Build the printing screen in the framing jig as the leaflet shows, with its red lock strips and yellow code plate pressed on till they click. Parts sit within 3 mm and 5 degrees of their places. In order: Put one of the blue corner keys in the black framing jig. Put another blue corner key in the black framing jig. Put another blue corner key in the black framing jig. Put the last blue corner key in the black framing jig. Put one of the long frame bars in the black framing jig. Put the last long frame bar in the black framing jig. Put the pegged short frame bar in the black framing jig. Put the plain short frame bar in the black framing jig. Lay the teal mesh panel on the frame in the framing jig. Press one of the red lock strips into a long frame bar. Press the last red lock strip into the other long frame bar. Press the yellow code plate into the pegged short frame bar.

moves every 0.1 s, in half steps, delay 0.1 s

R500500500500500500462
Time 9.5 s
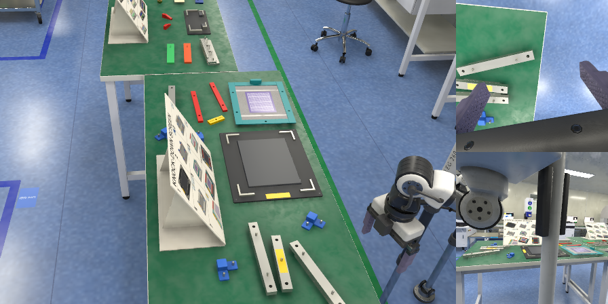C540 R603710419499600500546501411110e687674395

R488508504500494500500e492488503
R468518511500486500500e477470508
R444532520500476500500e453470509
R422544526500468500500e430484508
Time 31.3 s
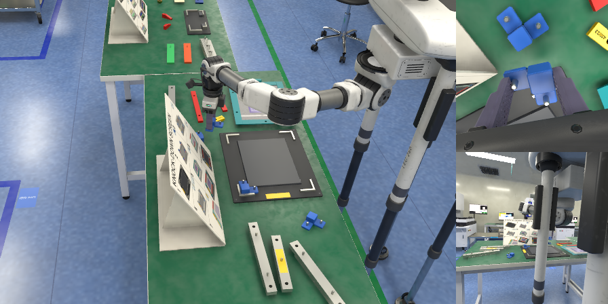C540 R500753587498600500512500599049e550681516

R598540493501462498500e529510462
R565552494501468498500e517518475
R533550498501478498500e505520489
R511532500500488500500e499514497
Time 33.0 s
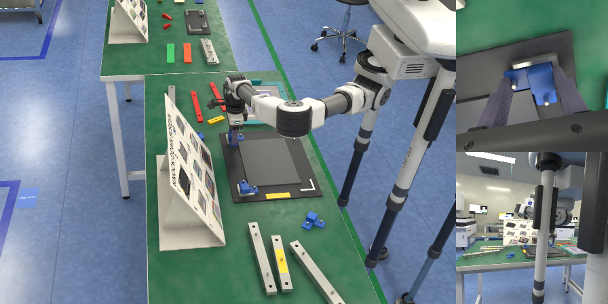C540 R518768586500600501484499599049e556685508

R500500500500500500500
hold
hold
hold
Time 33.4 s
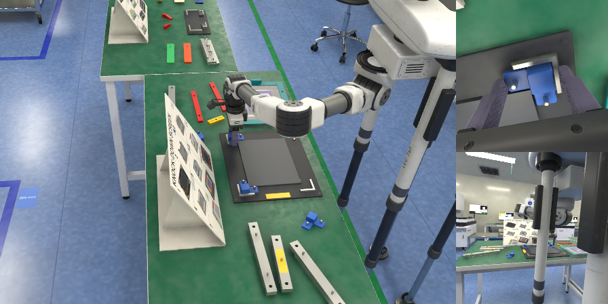C540 R518768586500600500484499599064e555685508

hold
R500484500
R497466501500500500508
R478456502500498500500
R453458504
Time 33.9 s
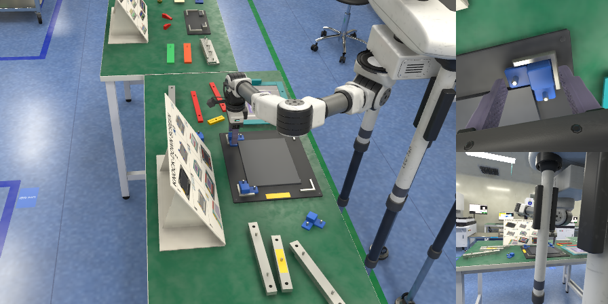C540 R518765586500600501484499599064e556683508

R425470508500496500500
R407486510
R401500509500496500500
R406506509
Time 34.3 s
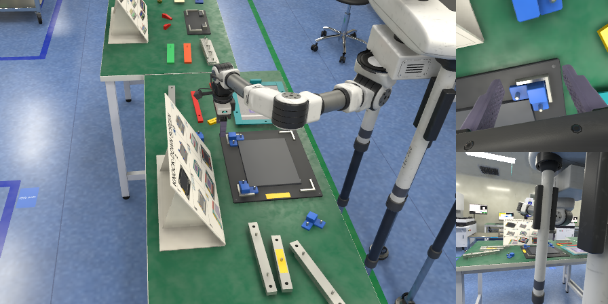C540 R504758588500600501482499598072e552682513

R425506508499496502500
R448506505
R473504502
hold
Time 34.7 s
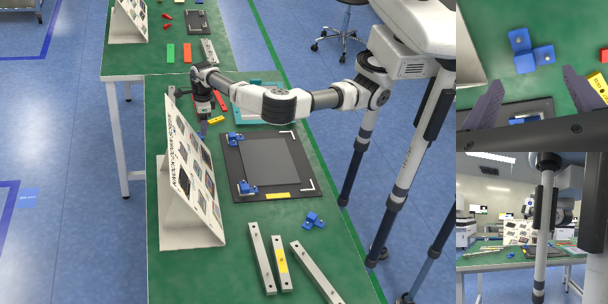C540 R488759589500600501479499598072e546685522

R498500499
hold
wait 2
R500514500
R500528500
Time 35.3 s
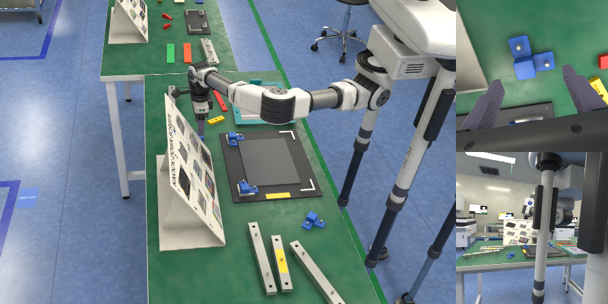C540 R487759589499600501479499598072e545685522

R500538500
R499538502
R501534503
R502526501500500500464
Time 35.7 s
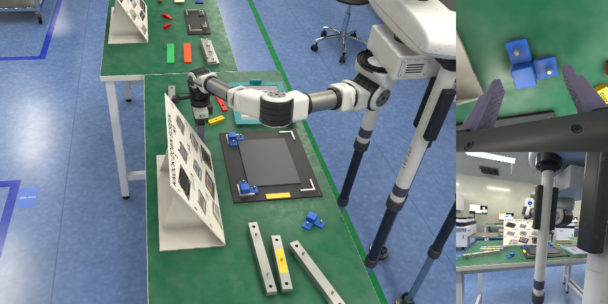C540 R487766589499600501479499598072e545689523

R500516500
hold
R500502500
hold
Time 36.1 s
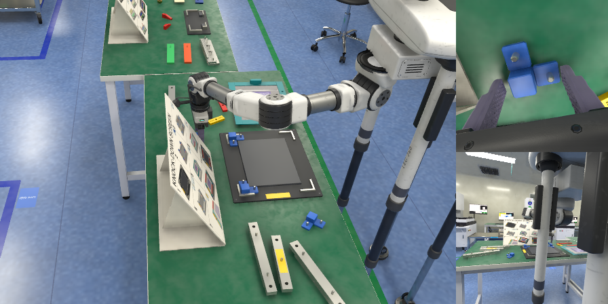C540 R487770589499600501479499598060e544691523

hold
hold
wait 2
R500482500
R504462500
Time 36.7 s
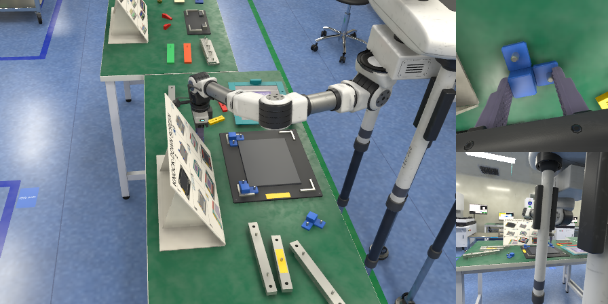C540 R487770589499600501479499598049e544691523

R519442495
R542436487500502500500
R568446480
R588464475501502498500
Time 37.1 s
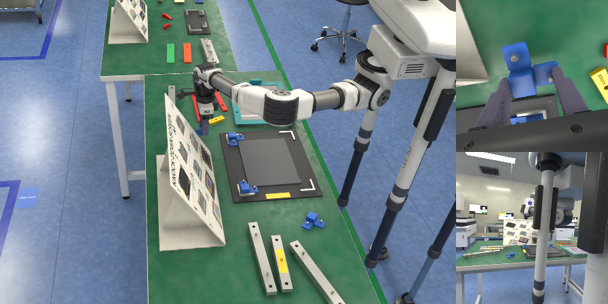C540 R491760588499600501480499598049e547684519

R596480472
R593492473e549484444
R576498479e539492458
R554502485e527498472
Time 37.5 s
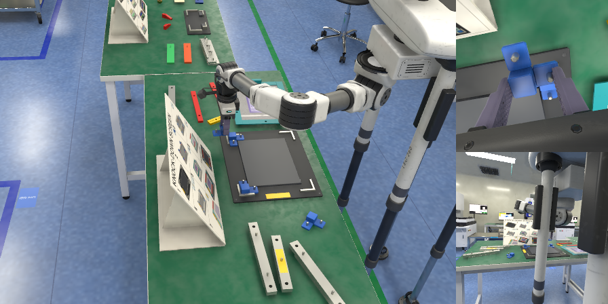C540 R512755582499600501481499598049e557678508

R529502492
hold
hold
hold
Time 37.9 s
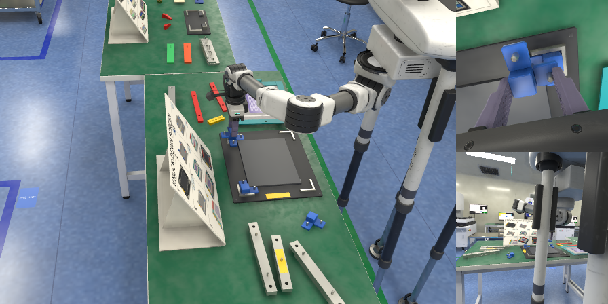C540 R517755581500600501481499598049e561678504

B497502500
B487506500
B474512500
B461518500
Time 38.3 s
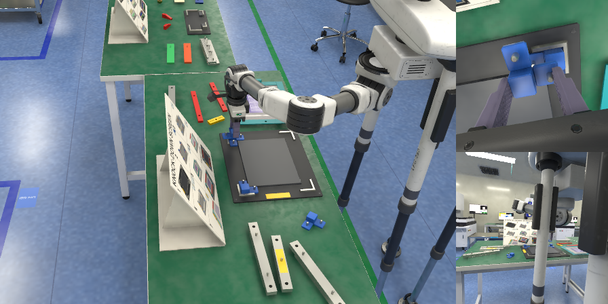C540 R520755580500600501481499598049e563678503

B451522500
B445525500
B443526500
B445525500
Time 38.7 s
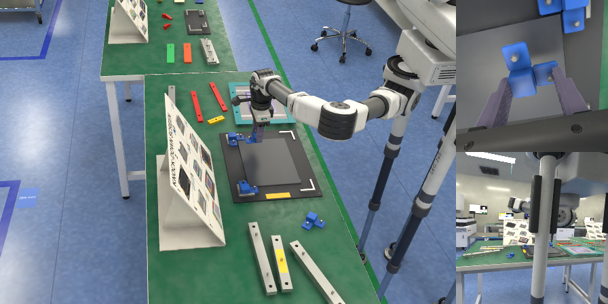C540 R542755575500600501481499598049e583678498

B451522500
B461517500
B474511500
B488505501
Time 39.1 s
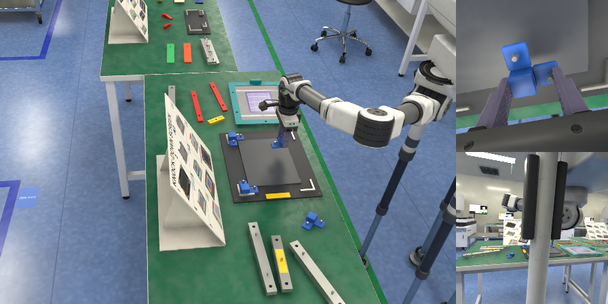C540 R563754569499600501481499598049e605678493

hold
hold
hold
hold
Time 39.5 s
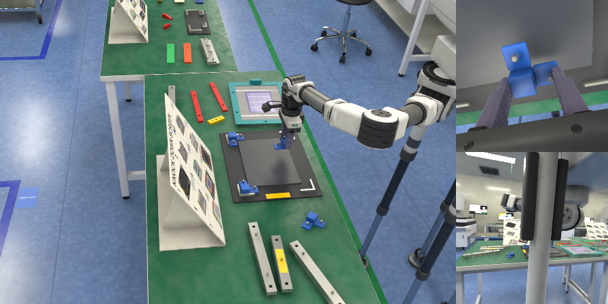C540 R564755569500600501481499598049e608678492

hold
hold
R508500480
R519498458
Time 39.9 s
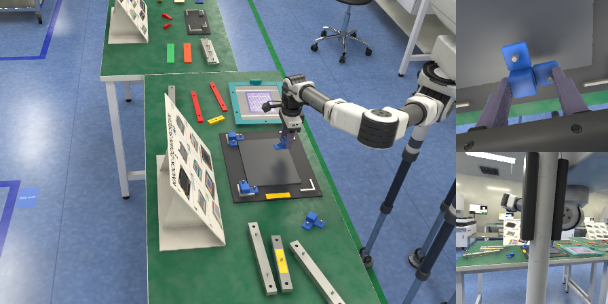C540 R564755569500600501481499598049e608678492

R531496430500502500500
R539498415
R544504403500502500500
R544508403500502500500
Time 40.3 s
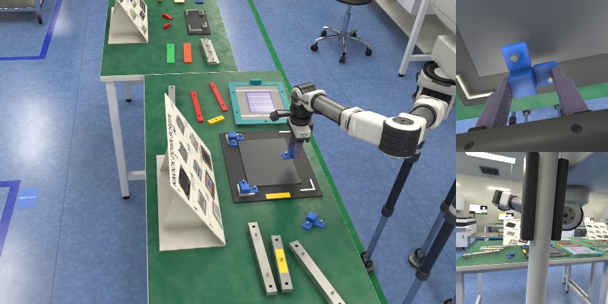C540 R571755554499600501482499598049e619677483

R542520407
R539530416498502499500
R527538440
R515538467
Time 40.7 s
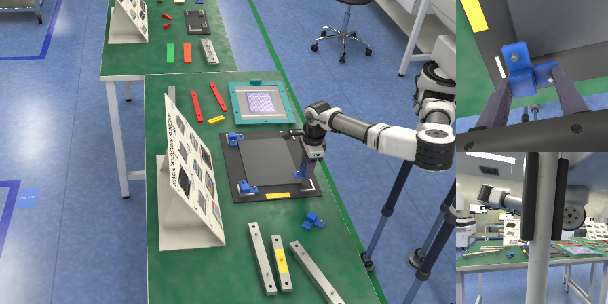C540 R580759535499600500483499599049e638677472

R505526489500502500500
hold
hold
R500498500
hold
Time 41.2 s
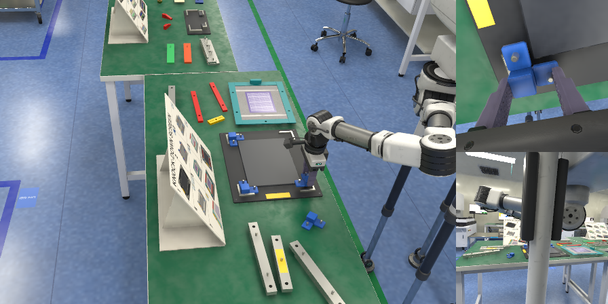C540 R581764533499600500484499599049e641680470

hold
R500504500
R499508502499498502500
R499514502
R500516500
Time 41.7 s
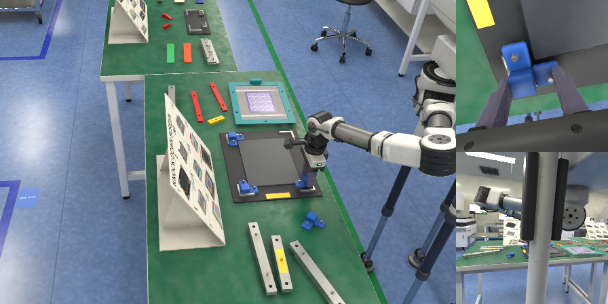C540 R581764533499600500483500599049e641680470

R500516500
R500514500
R500510500
R500506500500500500515
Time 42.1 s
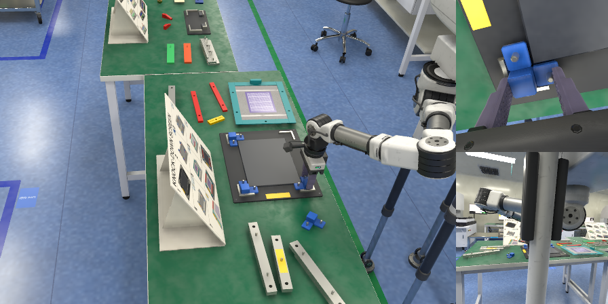C540 R581768533498600500483499599049e640682470

hold
R501500498
hold
hold
R500500500
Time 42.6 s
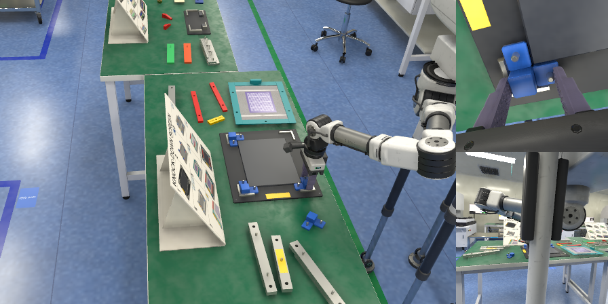C540 R581768533498600500483499599058e640682470

hold
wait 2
R500482500
R499464497500502500508
R499456482498514499500e521480496
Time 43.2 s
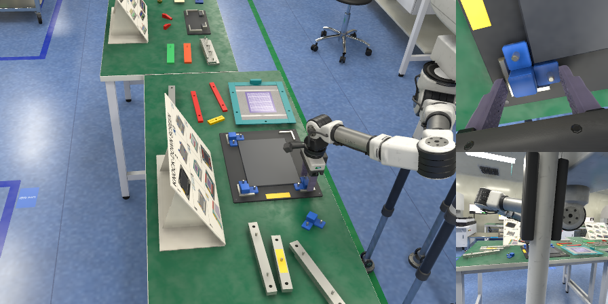C540 R581767533498600500483499599064e641681470

R500462463499526497500
R497472443501532498500
R496482429500536500500
R499492424500538500500
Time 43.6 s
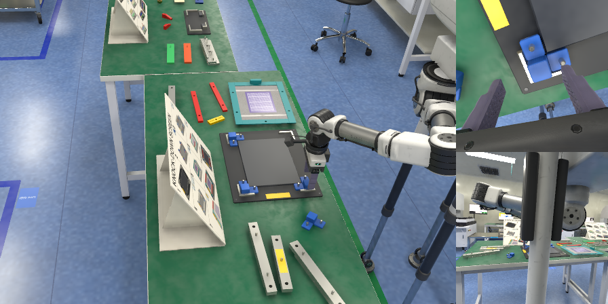C540 R580759526499600500498500600072e647678469

R499498424500538500500
R496502425500538500500
R497504423500538500500
R497506423500538500500
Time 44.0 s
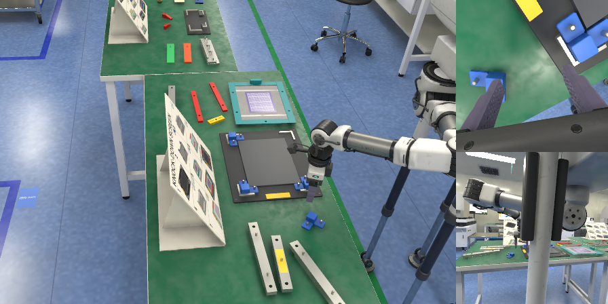C540 R580758510499600500526500597072e657678467

R497506428498536499500
R497506443498530499500
R500504459500520500500
R500502478500510500500
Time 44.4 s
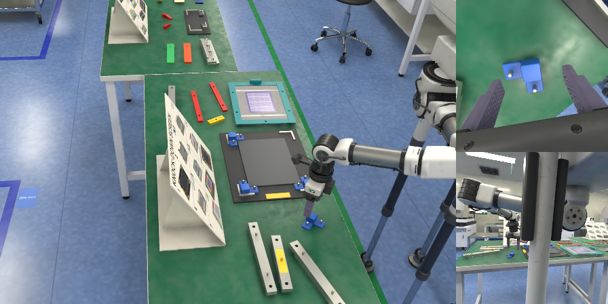C540 R579759495499600500549500587072e662680466

hold
hold
hold
hold
R497514501
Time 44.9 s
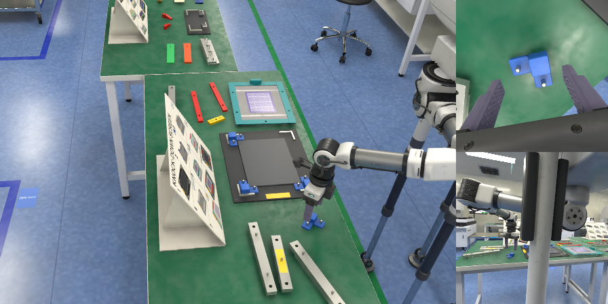C540 R579759493499600500553500585072e663681465

R497528501
R499538502
R502538501
R500534500
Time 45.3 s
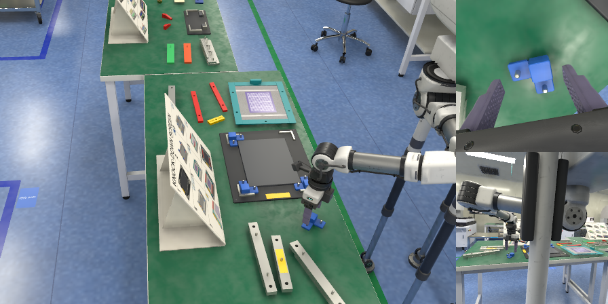C540 R579764493499600500553500585072e662683465

R500528500500500500464
R500516500
R500506500
hold
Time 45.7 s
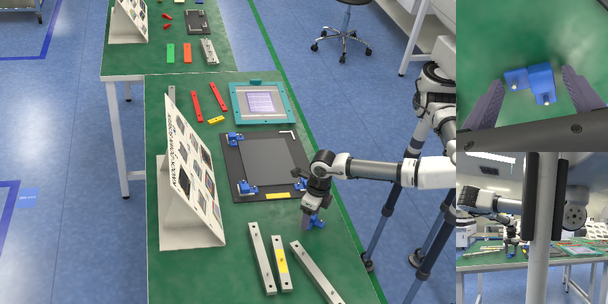C540 R579770493499600500553500585063e661686465

hold
hold
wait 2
R500482500500502500500
R501460503500504500500
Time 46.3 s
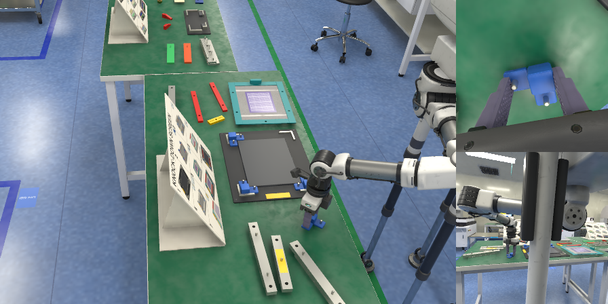C540 R579770493499600500553500585049e661686465

R498434514500510500500
R495422533500516500500e498464506
R491434563500522500500e477472508
R489460591501522498500e458482509
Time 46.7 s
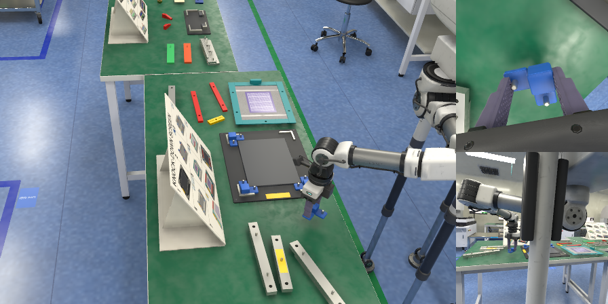C540 R579758496499600500558501581049e662680466

R490482604501522498500
R488494608500522500500
R488500609500522500500
R488500609500522500500
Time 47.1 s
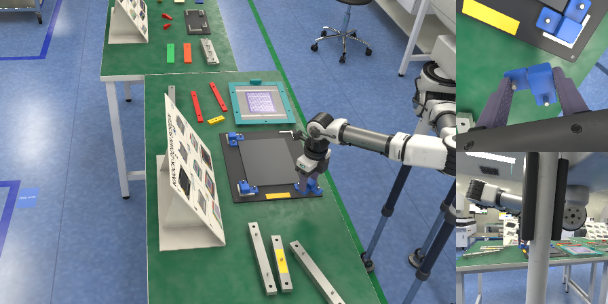C540 R577753516499600500571500571049e651677468

R488500609502524501500
R489500610502524501500
R488500609502522501500
R488500609500522500500
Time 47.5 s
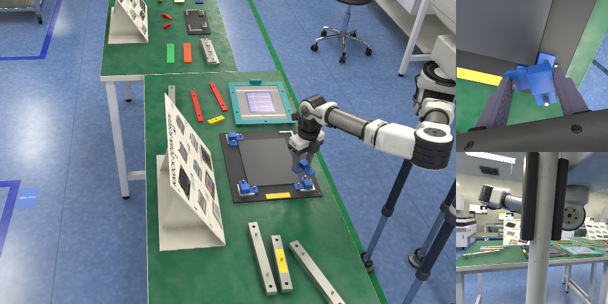C540 R574753539499600500582500558049e634677474

R488500609500522500500
R488500608500522500500
R488500608502522501500
R489500610502522501500
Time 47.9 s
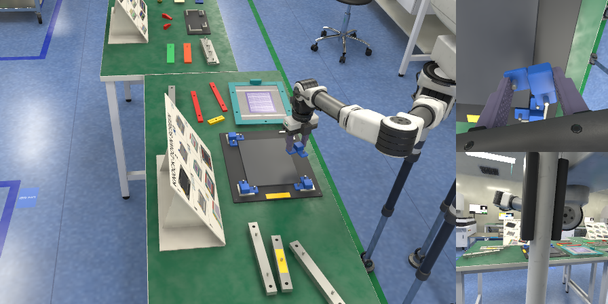C540 R571753562500600500590500544049e616677485

R488500609500522500500
R488506608500522500500
R490522599500522500500
R491540585502522501500
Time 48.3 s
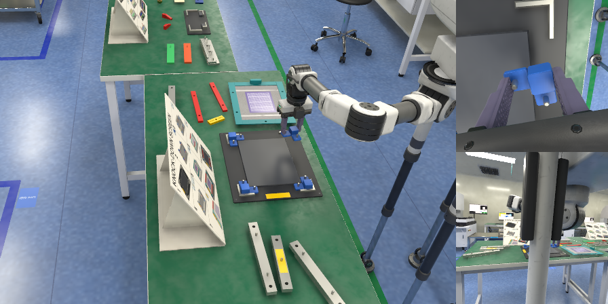C540 R569753585500600500596500529049e599679501

R495548554502518501500
R498546525502512501500
R500528506500506500500
hold
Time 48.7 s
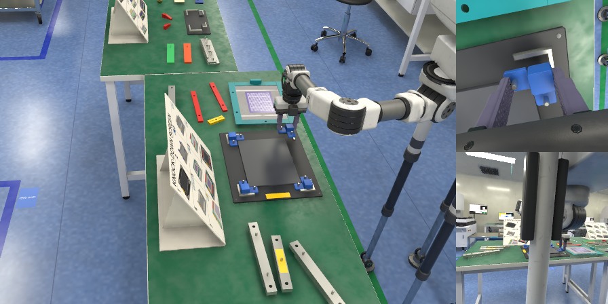C540 R568762597500600501599500517049e592684512

R500500500
hold
R500500500
R498504499
R496510498502500501500
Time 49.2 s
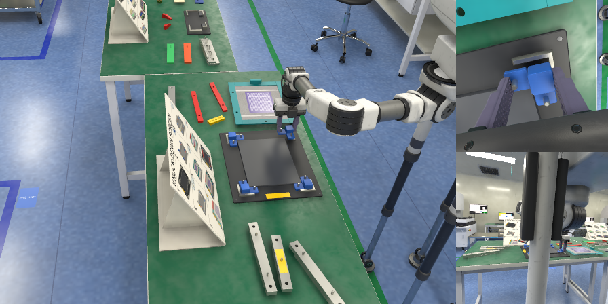C540 R568764597500600501599500516049e591685513

R498514499
R501516498
R500516500
R500514500
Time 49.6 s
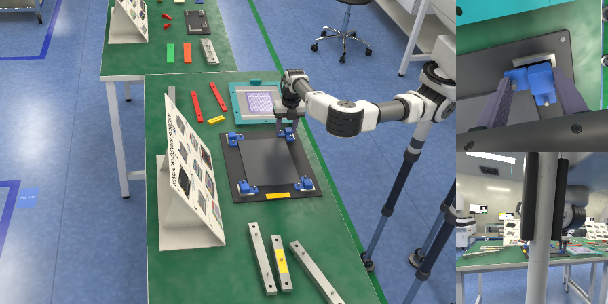C540 R567766597500600501599500516049e591687512

hold
R500504500500500500515
hold
hold
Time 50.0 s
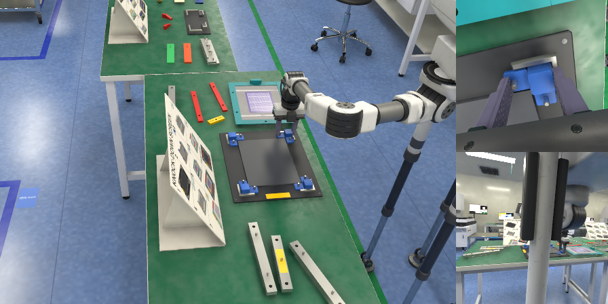C540 R567768597499600501599500516049e591687513

hold
R500500500
hold
hold
hold
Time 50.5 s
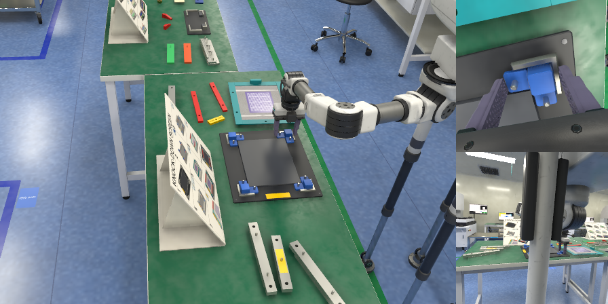C540 R567768597500600501599500516064e591688513

R500480500
R502458496500498500486
R502442473e520472472
R503442445500496500500e534474449
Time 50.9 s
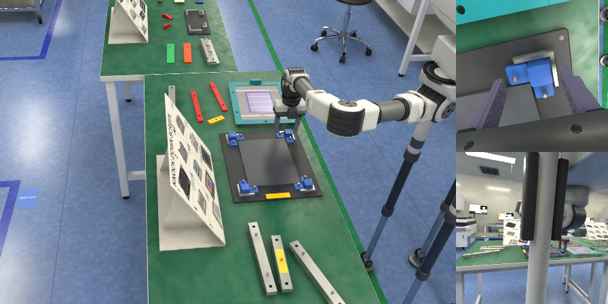C540 R567763596499600501599500517064e592685512

R504458415500494500500
R506478396500492500500
R508496386498494499500
R508500386498494499500
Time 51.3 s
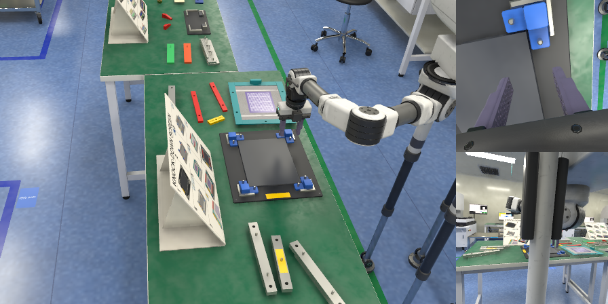C540 R569755578499600501598501521050e602681498

R508502386501494498500
R506500386501492498500
R506500386498492499500
R506502386498494499500
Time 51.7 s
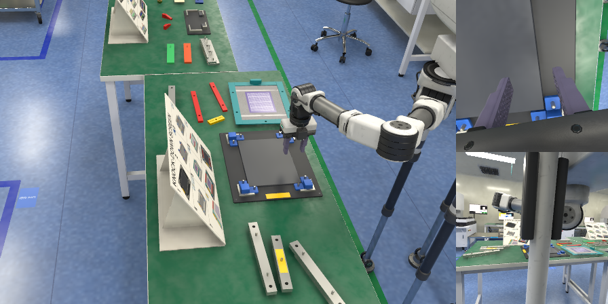C540 R570755554499600502597500526050e618680482

R508502386500494500500
R508502385500494500500
R508502385498494499500
R508502386498492499500e574508472
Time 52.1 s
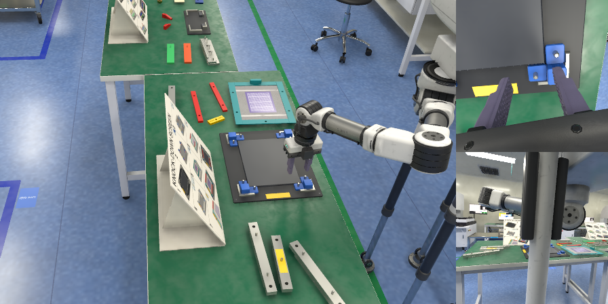C540 R572756530499600501595500530050e636679472

R506502386498492499500
R506502386500494500500
R508502385500494500500
R508502386500494500500
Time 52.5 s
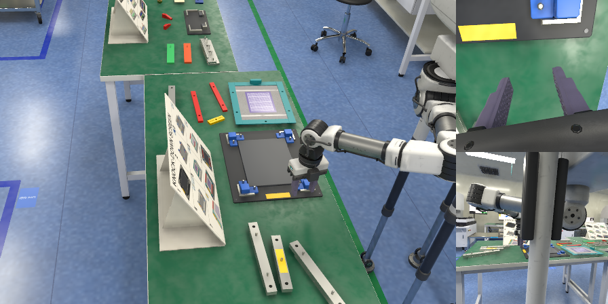C540 R573756506499600501594500534050e651681467

R508502386498494499500
R506502386498492499500
R506502386497492501500
R508502386499494502500
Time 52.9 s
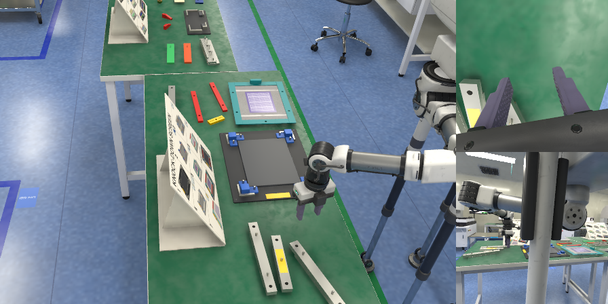C540 R575756483499600501592500539050e661682465

R508502386500494500500
R508502385498494499500
R506502386498494499500
R505502392498494499500
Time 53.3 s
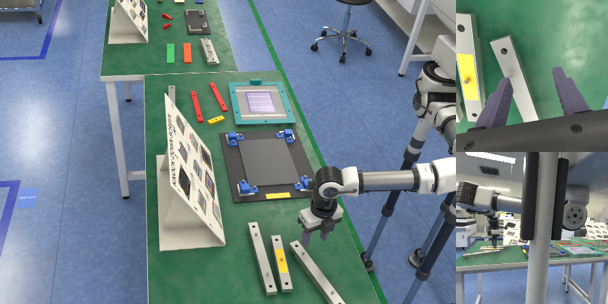C540 R576757458499600500590501543050e665684465

R505502414500494500500
R503500439
R502500468497498501500
hold
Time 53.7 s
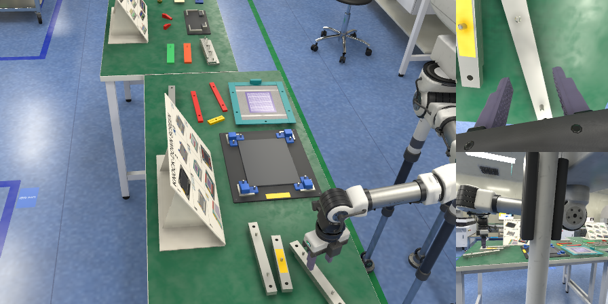C540 R577757442499600501589500546050e664686465

hold
R500500500500500500500
hold
R500502500
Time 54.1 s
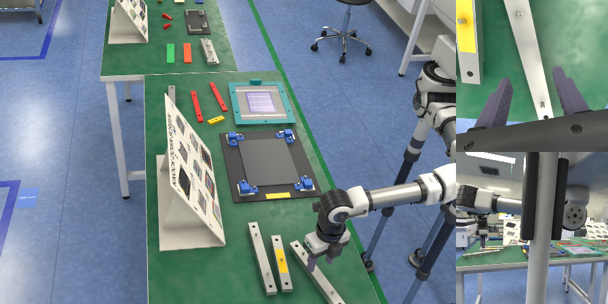C540 R577757441499600500589501546050e664686465

R499516502
R499532502
R499546502
R500548500
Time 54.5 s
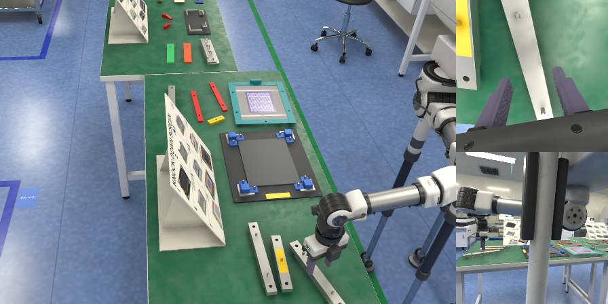C540 R577761442499600500589501546050e664688464

R502542501
R502532501500500500464
R500518500
R500508500
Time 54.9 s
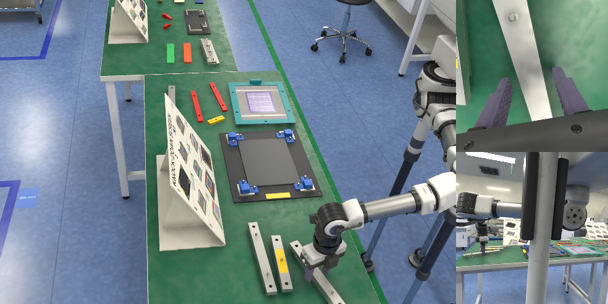C540 R578770442499600500589501546050e663692464

R500502500
hold
hold
hold
